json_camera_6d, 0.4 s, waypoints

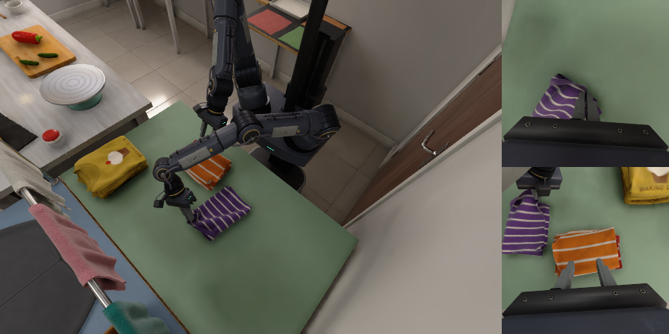R -179 -121 973, -34 73 59, -75 -59 29, 41. L -235 194 918, 26 83 49, -86 -2 50, 2. Base. Camera 1747, 7 -51 -86
{"right": {"position": [-0.179, -0.121, 0.973], "rotation": [-0.562, 0.350, -0.749, -0.755, -0.587, 0.293], "gripper": 0.041}, "left": {"position": [-0.235, 0.194, 0.918], "rotation": [-0.430, 0.553, -0.714, -0.864, -0.022, 0.503], "gripper": 0.002}, "base": [0.000, 0.000, 0.000]}

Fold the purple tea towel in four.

{"right": {"position": [-0.179, -0.121, 0.972], "rotation": [-0.562, 0.350, -0.750, -0.755, -0.587, 0.292], "gripper": 0.041}, "left": {"position": [-0.241, 0.194, 0.917], "rotation": [-0.432, 0.543, -0.720, -0.871, -0.043, 0.490], "gripper": 0.022}, "base": [0.000, 0.000, 0.000]}
